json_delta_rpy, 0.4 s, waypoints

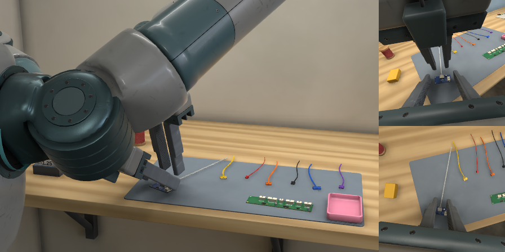R 487 -263 39, 23 -12 -97, -47 -88 0, 25. L 453 -244 25, 71 -41 -57, -51 -86 0, 65. Camera -542 -478 456, 94 16 -30, 17 -99 0

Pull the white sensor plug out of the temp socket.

{"right": {"position": {"x": -2.9, "y": 3.8, "z": -9.0}, "rotation": {"roll": 0.1, "pitch": 0.0, "yaw": 0.7}, "grip": 0.17}, "left": {"position": {"x": 0.9, "y": -0.7, "z": -8.5}, "rotation": {"roll": -0.5, "pitch": 0.0, "yaw": 0.3}}}
